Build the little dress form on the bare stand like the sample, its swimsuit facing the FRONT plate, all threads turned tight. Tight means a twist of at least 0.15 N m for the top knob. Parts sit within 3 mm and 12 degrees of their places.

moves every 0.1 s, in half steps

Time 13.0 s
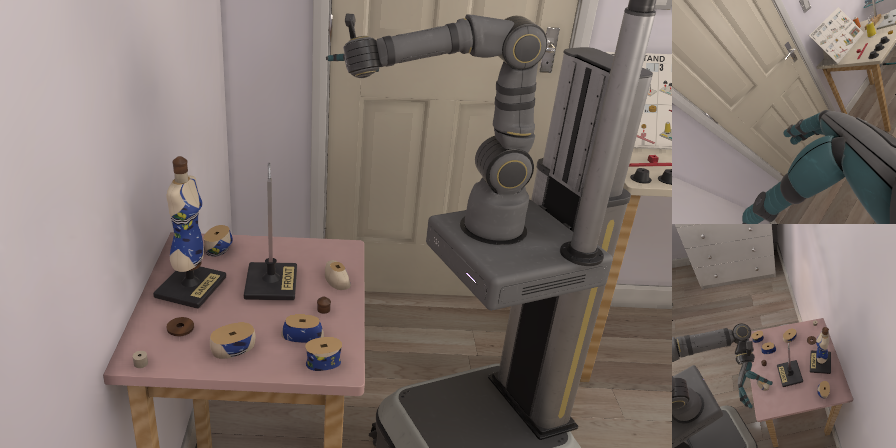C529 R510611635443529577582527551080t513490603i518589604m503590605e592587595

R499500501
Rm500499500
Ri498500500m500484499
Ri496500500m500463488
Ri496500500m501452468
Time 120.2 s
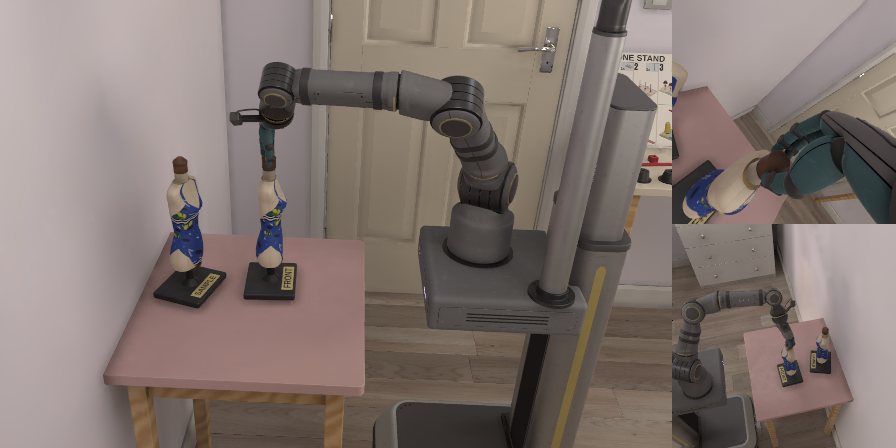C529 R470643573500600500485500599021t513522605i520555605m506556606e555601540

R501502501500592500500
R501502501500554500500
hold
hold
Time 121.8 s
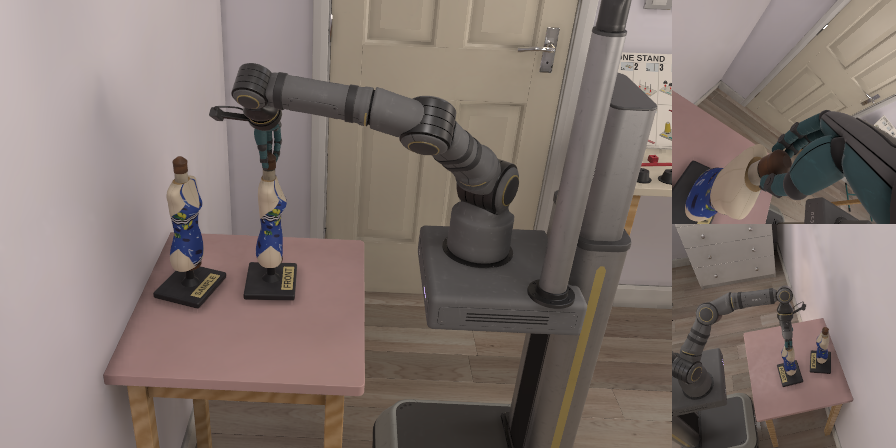C529 R470644573500600500523500597025t513519605i520556605m506557606e544610539

R500494500499416501500t500495500i500506500m500506500
R501496501500384500500t500496500e612418528
R501496501500364500500t500498500
R501500501500358500500t500500499
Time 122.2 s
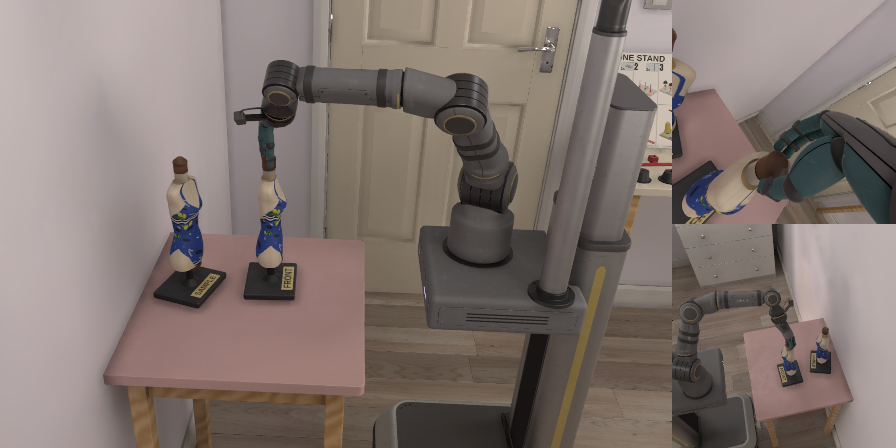C529 R471643573500600499468501595034t513515605i520562605m506562606e560598542

R500502500500366500500e592424639
R497506500500376500500
R497506500500380500500
R497504500499374501500
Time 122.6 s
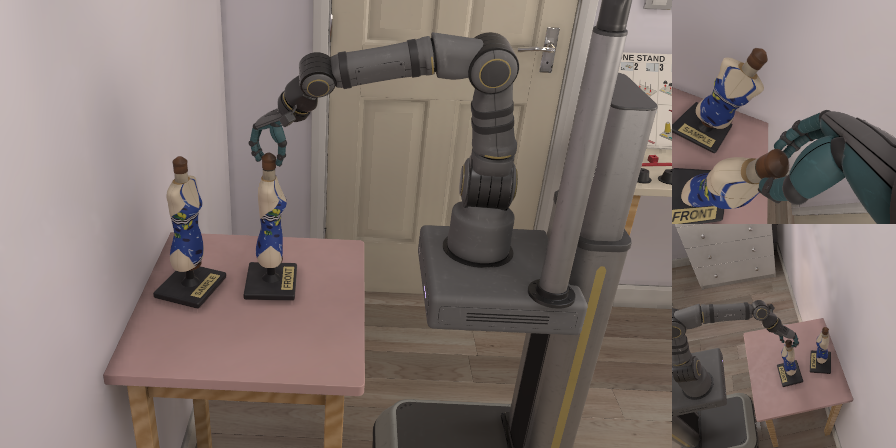C529 R471643573501600500413501549034t513516604i520562605m506563606e572588566

R499500501499364501500
R499498501499358501500
R499500501499354501500
R499502501499354501500
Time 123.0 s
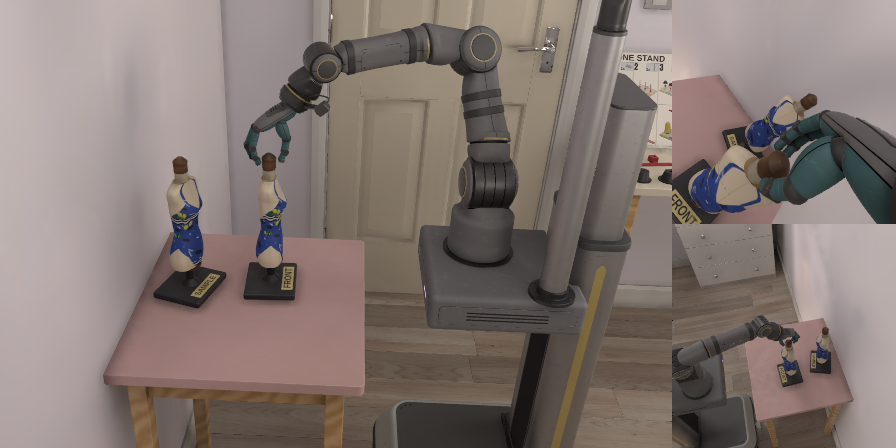C529 R471643572501600501404501473034t513516604i520562605m506563606e570596603

R499504501497352500500
R499504501497352500500
R499504501499352499500
R499504501500352500500
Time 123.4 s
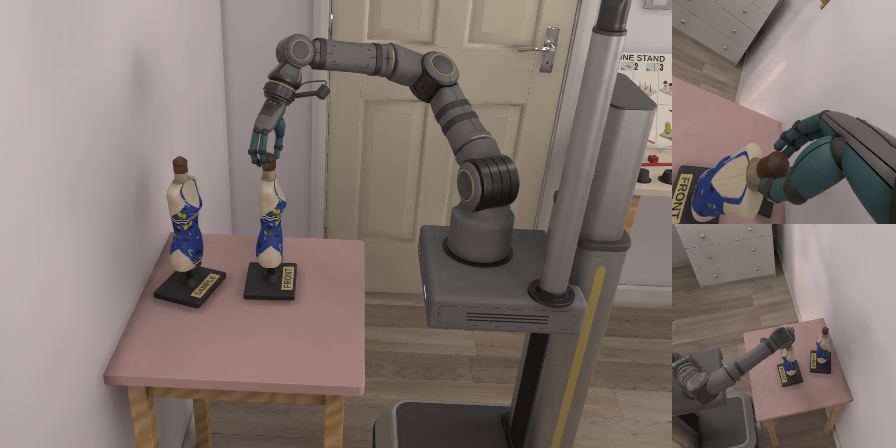C529 R471643573500600500455500411034t513516604i520562605m506563606e552615618

R501502501500360500500
R501502501499382501500
R501500501499412499500
R501498501500448500500
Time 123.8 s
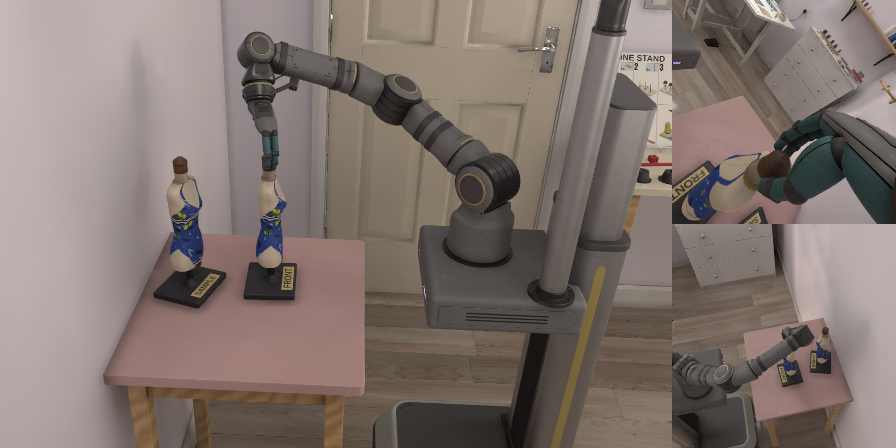C529 R471644573500600500518500402034t513516604i520562605m506563606e534624607

hold
hold
hold
hold
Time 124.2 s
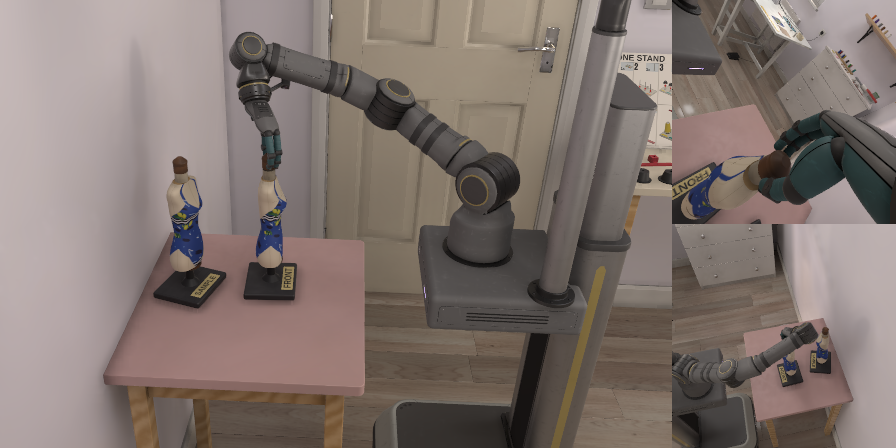C529 R471643573500600500534500406034t513516604i520562605m506563606e531624604

hold
hold
hold
R501498501
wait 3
R499500499t500504500i500496500m500495500
Rt500505500i500495500m500494500
R499500499500502500500i500495500
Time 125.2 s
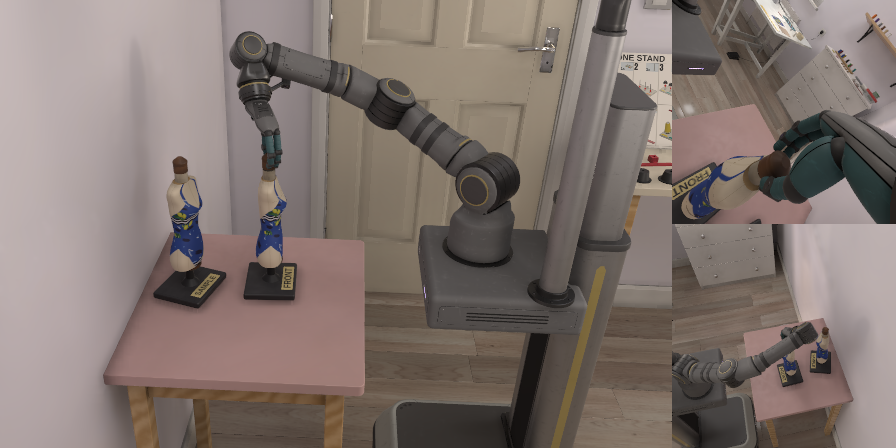C529 R471643573500600500534500406028t513519604i520559605m506559606e532624604

Rt500504500i500495500m500494500
Rt500499500i500495500m500494500
R501500499500502500500i500495500m500499499
Rt500502500i500499500m500498499
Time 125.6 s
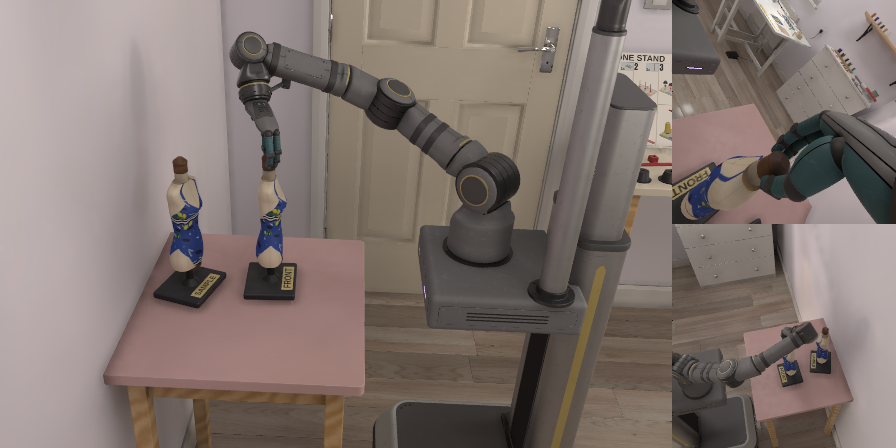C529 R471643572500600500533500406024t513518604i520555606m506555606e532624604

R500500500500506500500t501509498i499499499m500497498
R499500501500522500500t501514497i499497498m499494498e517502523
R500502500500544500500i499495498m499493498
R500502500500580500500
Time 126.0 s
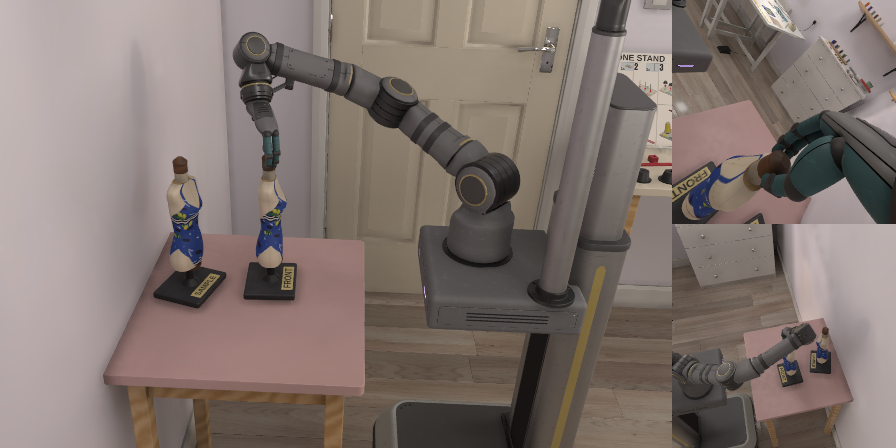C529 R471644573500600500523500403021t513521604i520554605m505555605e534624607

R500502500500612500500
R500502500500636500500e628442565
R500502500499646501500
R500502500499648501500
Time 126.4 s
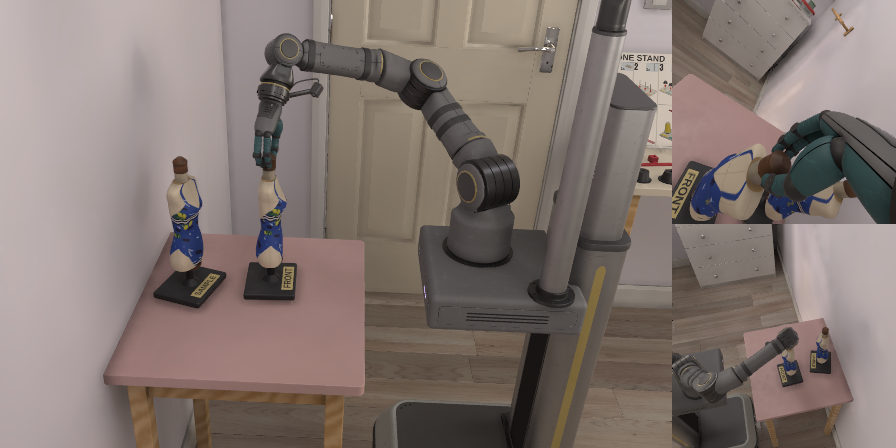C529 R471644572500600501456501410021t513521604i520554605m505555605e552615617

R500502500499648501500
R501502501497646500500
R500502503499646501500
R500502503500648500500
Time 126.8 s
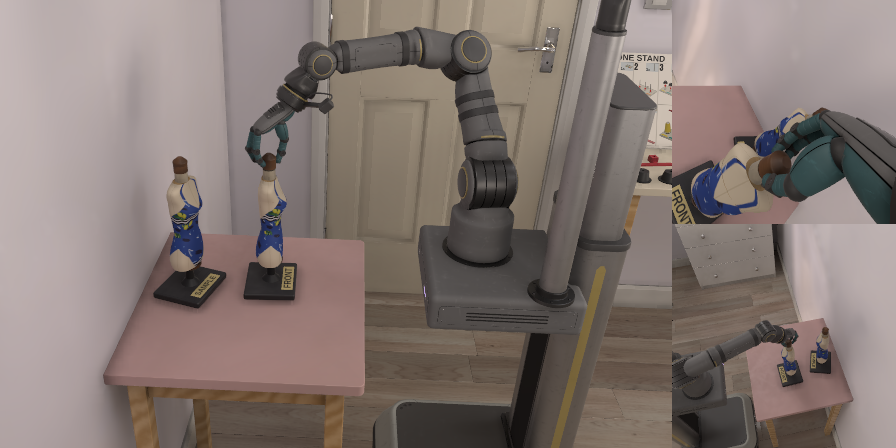C529 R471644572500600500404500471021t512521604i520555605m505556606e570596603

R499502501500648500500
R499502501500650500500
R500500503501648501500e465510262
R501500501503650500500
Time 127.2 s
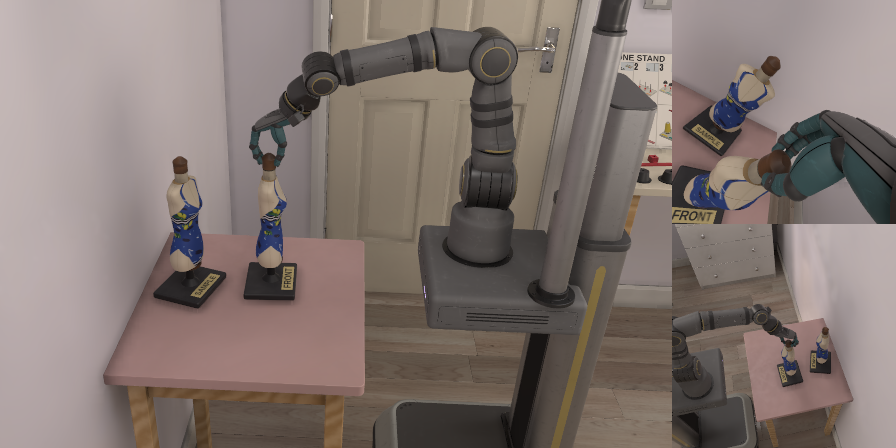C529 R470644573500600499415501552021t513522604i520555605m505556606e572588566

R500500500503648500500e412572320
R500502500501648499500
R500502500500642500500
R500504500500624500500
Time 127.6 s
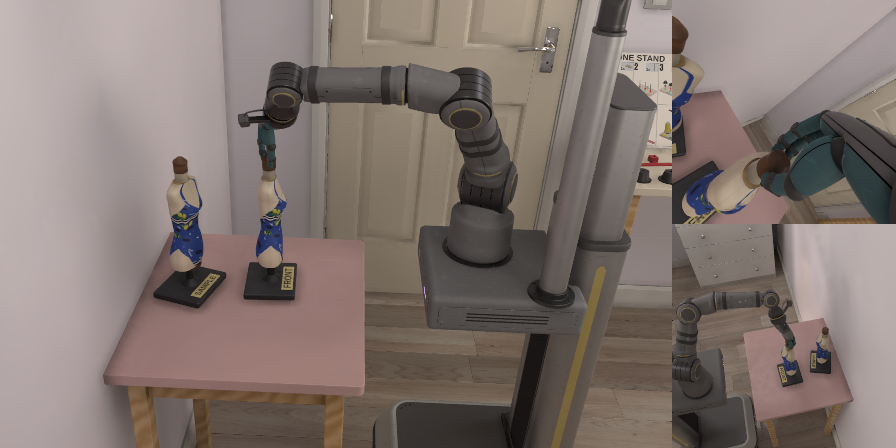C529 R470644573500600500482500598021t513521604i520555605m505555606e556600540

R500504500501598499500
R501502499500560497500
R503502500499530499500
hold
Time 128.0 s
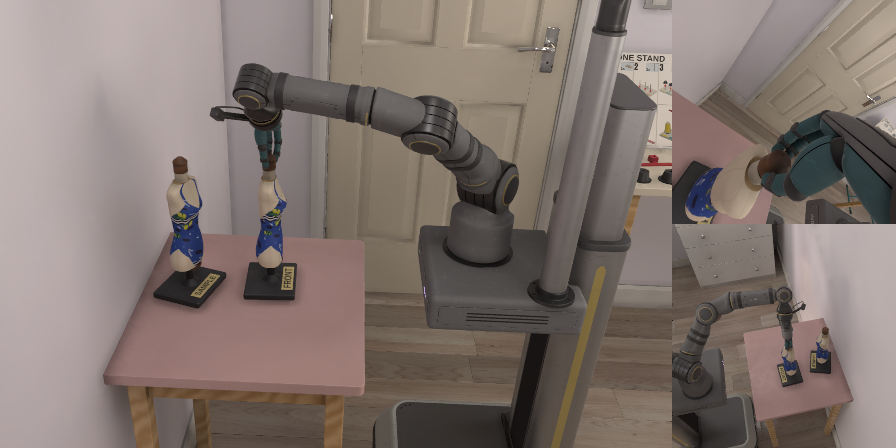C529 R470644573500600500525500597021t513522604i520555605m505555606e543610539

hold
hold
R499500501500500500500t499511497
hold
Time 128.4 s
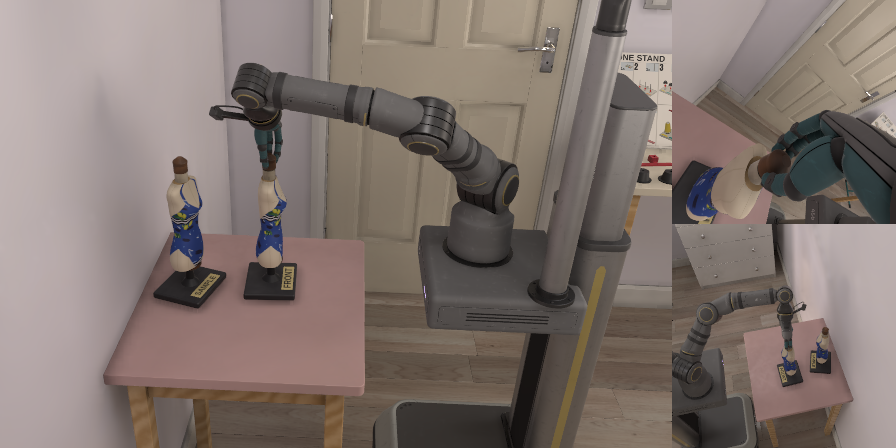C529 R470644573500600500527500596021t513522604i520555605m505555606e543610539

hold
R501500501
R499500501500500500500
hold
hold
